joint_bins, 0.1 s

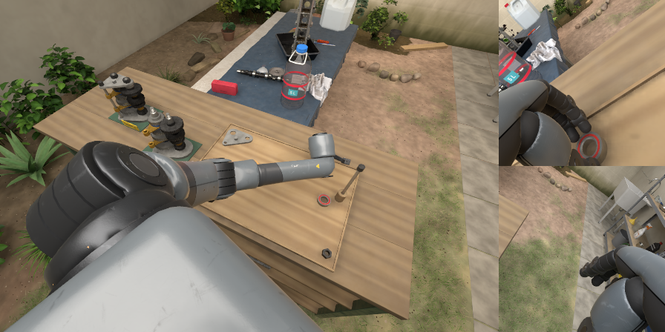R joints 5 135 -29 134 69 -17 63, 486 -380 331, 0 0 -100, 100 0 0, 96, tips 17 -13 122, 29 106 123, 6 107 125, -18 107 121. L joints 31 21 -40 62 3 -56 65, 677 210 33, 0 0 -100, -93 -36 0, 29, tips 17 -24 123, 26 -70 125, 6 -69 124, -13 -40 67. Torso joints 816. Base. Head 43 54. Camera 104 50 721, 43 40 -81, 68 -73 0

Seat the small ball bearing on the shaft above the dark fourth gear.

128 128 128 128 128 128 128 255 128 128 128 128 128 128 128 128 128 128 128 128 126 129 128 131 127 127 128 73 128 128 128 128 128 128 128 128 128 128 128 128 128 128 128 128 128 128
